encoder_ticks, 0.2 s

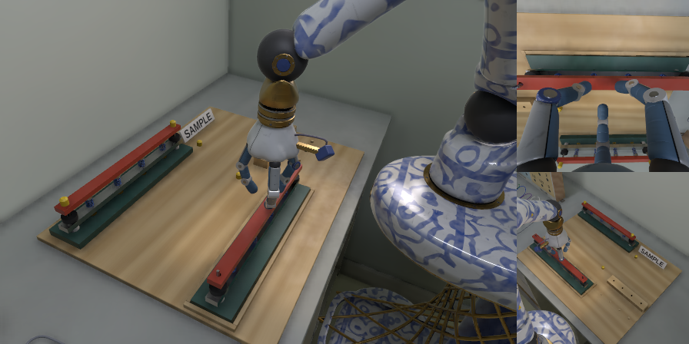R joints -59 24 -27 110 15 49 -37, 400 261 124, 0 2 -100, 49 87 2, 40, tips 0 -28 146, 25 15 147, -24 14 147. Torso joints 544. Base. Camera 217 749 564, 31 -73 -61, -90 -43 6
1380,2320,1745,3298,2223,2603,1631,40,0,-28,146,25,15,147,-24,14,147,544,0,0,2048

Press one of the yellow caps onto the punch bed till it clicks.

1453,2342,1743,3280,2226,2607,1557,33,0,-27,146,23,14,147,-21,12,146,544,0,0,2048
